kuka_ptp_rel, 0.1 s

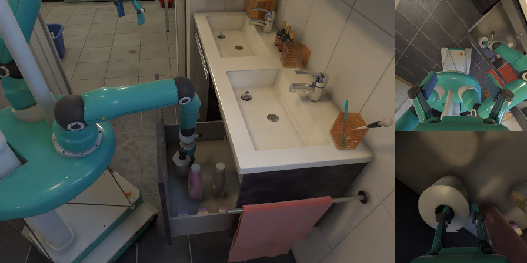R joints 31 72 95 -82 17 45, 429 -336 84, 0 0 -100, 7 -100 0, 35. L joints -45 39 56 -14 99 44, 434 -69 708, 0 0 -100, 0 -100 0, 96. Torso joints 473. Camera -188 -846 1112, 56 42 -71, 61 -79 2

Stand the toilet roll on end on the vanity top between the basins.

R: PTP_REL {A1 -0.04, A2 0.08, A3 -0.15, A4 0.21, A5 0.07, A6 -0.17}
R: GRIP(29.4)
L: PTP_REL {A1 -0.05, A2 0.01, A3 -0.08, A4 0.01, A5 0.09, A6 0.03}
